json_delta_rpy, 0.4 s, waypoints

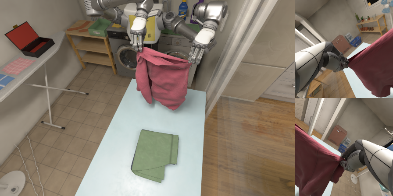R 639 103 534, 25 -3 -97, 96 -13 26, 0, tips 19 49 131, 26 64 135, 7 63 135, -11 57 131. L 712 383 535, 24 -9 -97, -91 33 -26, 0, tips 18 -48 134, 27 -57 137, 7 -51 133, -11 -51 131. Base. Camera 1305 284 986, -59 -14 -80, -18 98 -4

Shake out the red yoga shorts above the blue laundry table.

{"right": {"position": {"x": 0.5, "y": -0.9, "z": -1.0}, "rotation": {"roll": -0.2, "pitch": 0.0, "yaw": -0.2}, "thumb": {"thumb_x": 3.0, "thumb_y": 24.9, "thumb_z": -13.9}, "index": {"index_x": -4.2, "index_y": -20.8, "index_z": -9.1}, "middle": {"middle_x": -0.9, "middle_y": -11.1, "middle_z": -5.4}, "ring": {"ring_x": 0.0, "ring_y": -0.1, "ring_z": 0.0}}, "left": {"position": {"x": 0.9, "y": 4.4, "z": -1.8}, "rotation": {"roll": 0.1, "pitch": 0.0, "yaw": 0.2}, "thumb": {"thumb_x": 4.0, "thumb_y": -34.0, "thumb_z": -18.0}, "index": {"index_x": -8.1, "index_y": 25.8, "index_z": -12.0}, "middle": {"middle_x": -1.1, "middle_y": 5.0, "middle_z": -2.5}, "ring": {"ring_x": 0.0, "ring_y": -0.8, "ring_z": 0.0}}, "base": {"forward": 20.9, "left": -75.6, "turn_left": 8.5}}
